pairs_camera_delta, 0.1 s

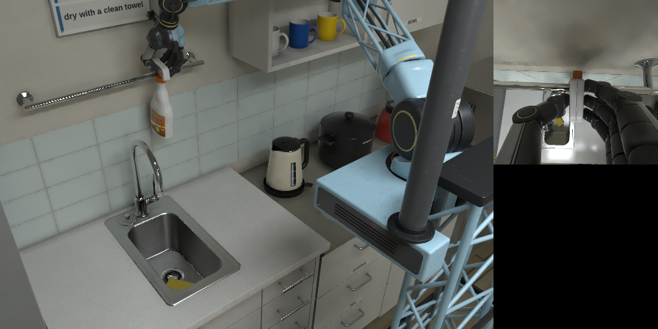R -282 -320 1520, -27 56 78, 80 -32 50, 18, tips 0 -20 176, 30 21 178, 0 21 178, -30 21 178. Camera 2040, 0 -84 -55

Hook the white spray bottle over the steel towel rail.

position x=+1 y=+1 z=-1 grip=-15 thumb thumb_x=+0 thumb_y=+12 thumb_z=-4 index index_x=+0 index_y=-7 index_z=-2 middle middle_x=+0 middle_y=-7 middle_z=-2 ring ring_x=+0 ring_y=-7 ring_z=-2
